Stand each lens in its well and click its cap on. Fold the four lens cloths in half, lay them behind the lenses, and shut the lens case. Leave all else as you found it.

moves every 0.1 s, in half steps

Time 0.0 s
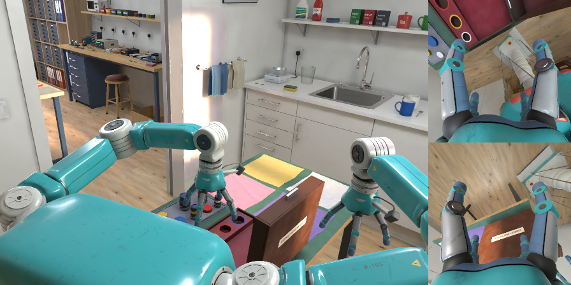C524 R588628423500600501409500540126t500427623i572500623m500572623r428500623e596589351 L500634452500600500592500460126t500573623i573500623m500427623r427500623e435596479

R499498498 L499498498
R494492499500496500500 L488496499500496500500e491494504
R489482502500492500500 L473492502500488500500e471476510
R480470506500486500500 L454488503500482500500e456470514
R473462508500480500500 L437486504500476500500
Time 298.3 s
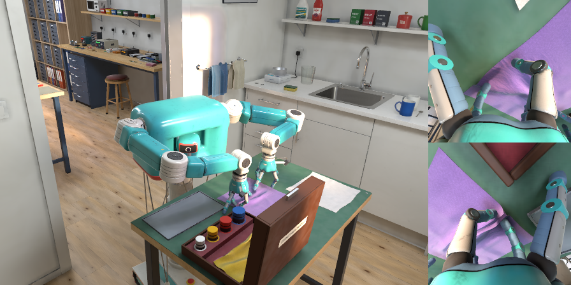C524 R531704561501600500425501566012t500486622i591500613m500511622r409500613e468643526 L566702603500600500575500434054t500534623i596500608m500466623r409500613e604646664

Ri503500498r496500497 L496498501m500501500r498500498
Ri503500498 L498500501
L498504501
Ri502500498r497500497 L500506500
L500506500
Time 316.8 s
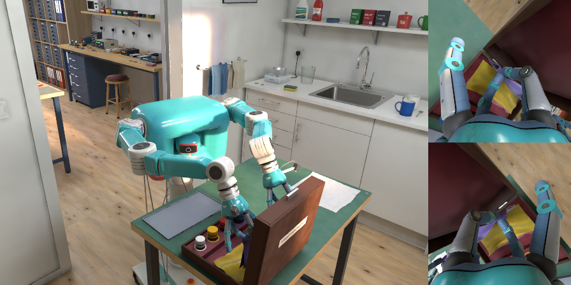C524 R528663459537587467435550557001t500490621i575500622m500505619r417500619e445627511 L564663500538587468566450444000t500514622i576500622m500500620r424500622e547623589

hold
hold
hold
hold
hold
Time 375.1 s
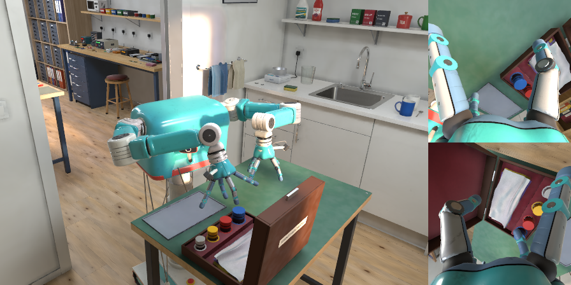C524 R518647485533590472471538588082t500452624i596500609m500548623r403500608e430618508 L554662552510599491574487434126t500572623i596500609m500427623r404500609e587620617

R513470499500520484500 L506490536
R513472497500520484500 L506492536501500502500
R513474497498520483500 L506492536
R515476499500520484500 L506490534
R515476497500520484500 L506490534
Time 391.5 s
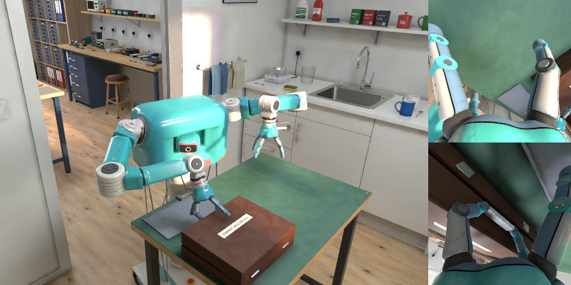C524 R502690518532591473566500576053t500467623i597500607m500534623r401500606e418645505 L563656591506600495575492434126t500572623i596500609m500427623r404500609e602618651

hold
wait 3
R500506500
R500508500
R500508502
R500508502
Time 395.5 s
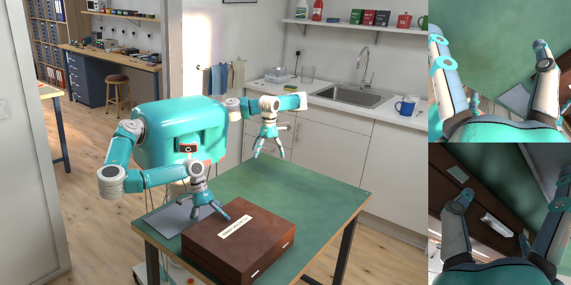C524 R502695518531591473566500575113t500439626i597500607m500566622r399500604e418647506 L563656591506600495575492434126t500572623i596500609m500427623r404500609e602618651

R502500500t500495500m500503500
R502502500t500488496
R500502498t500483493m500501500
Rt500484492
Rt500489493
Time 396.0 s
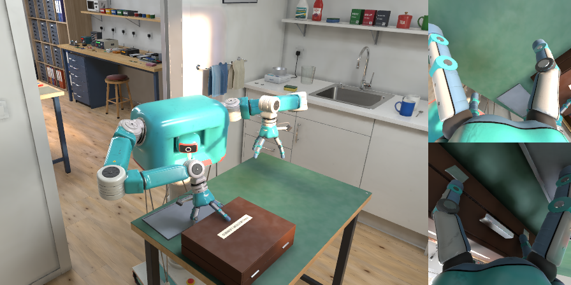C524 R502695518531591473566500576126t500422619i597500607m500568621r399500604e418648506 L563657591506600495575492434126t500572623i596500609m500427623r404500609e602618651

Rt500501499
R497484505t500512504
R492470508m500500501
R487456511t500508504e493468494
R485446513t500503502e491464494
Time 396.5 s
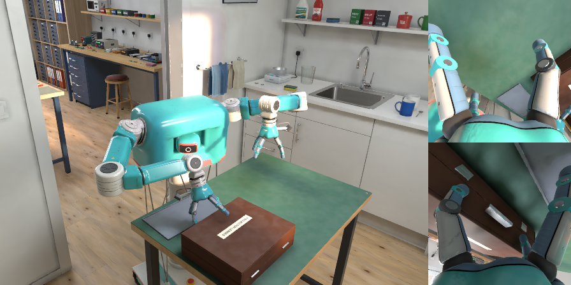C524 R501689520532591473565500576123t500432622i597500607m500568622r399500604e417644505 L563657591506600495575492434126t500572623i596500609m500427623r404500609e602618650

R479440511501500502500m500500501
R475440511503500503500
R470442505507500506500
R469444503508500508500
R479462501504500507500
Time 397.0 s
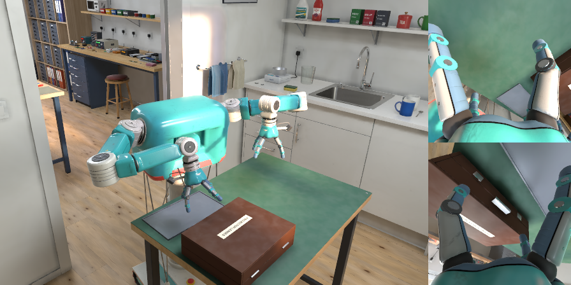C524 R493674521527594478565499576122t500432623i597500607m500568623r399500604e413635505 L563656591506600495575492434126t500572623i596500609m500427623r404500609e602618650

hold
hold
hold
R490478500503500503500t500497500i499500502m500503500r505500504
R480460499506500508500t500495500m500504500
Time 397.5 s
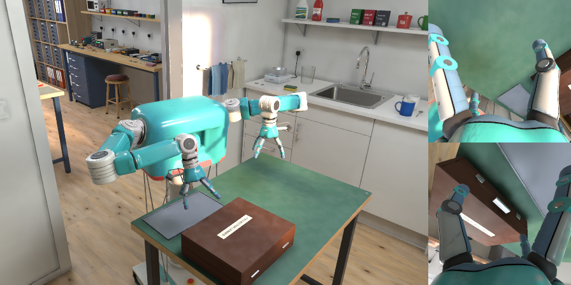C524 R492670521525595479565499576126t500431623i598500607m500570623r402500606e412633505 L563657591506600495575492434126t500572623i596500609m500427623r404500609e602618650

R478454497506496510500m500504500
R480458497504492509500r501500501
R481460495502490509500r501500501
R481464495502486509500
R482466496502482509500r500500501
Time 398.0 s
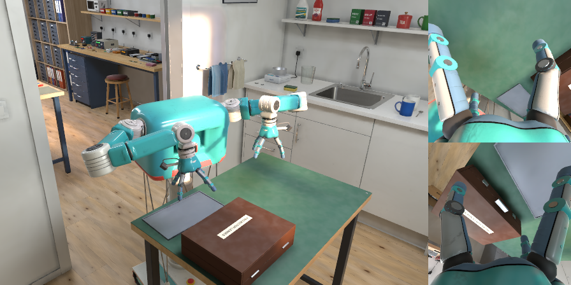C524 R486660520518597485558502582126t500427623i596500608m500573623r405500609e410626505 L563657591506600495575492434126t500572623i596500609m500427623r404500609e602618650

R485468494502478509500
R487472493502474509500r499500500
R489474493500474508500
R491482496500478508500
R495488497499484504500
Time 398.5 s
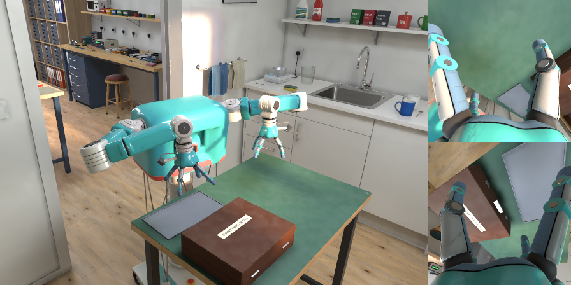C524 R483654518513598489538505592126t500427623i596500608m500573623r404500609e409623506 L563657591506600495575492434126t500572623i596500609m500427623r404500609e602618650

R497494497500492502500
R498496500
hold
hold
hold
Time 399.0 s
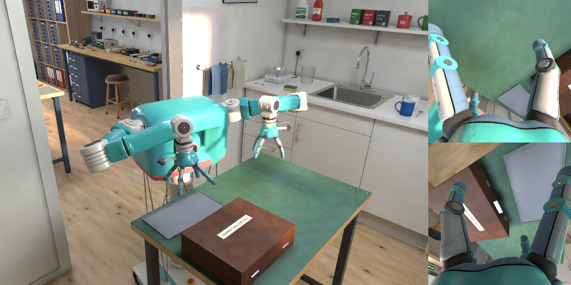C524 R483654518513599489536506593126t500427623i596500608m500573623r404500609e409623506 L563657591506600495575492434126t500572623i596500609m500427623r404500609e602618650

hold
hold
hold
hold
hold
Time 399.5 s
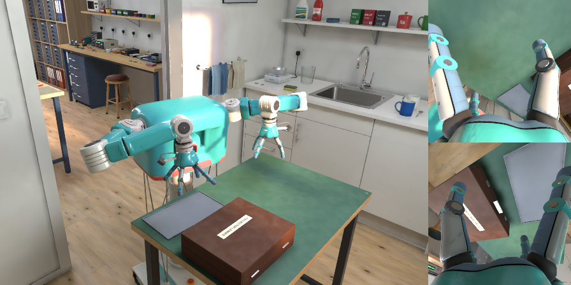C524 R483654518513599489536506593126t500427623i596500608m500573623r404500609e409623506 L563657591506600495575492434126t500572623i596500609m500427623r404500609e602618650

done
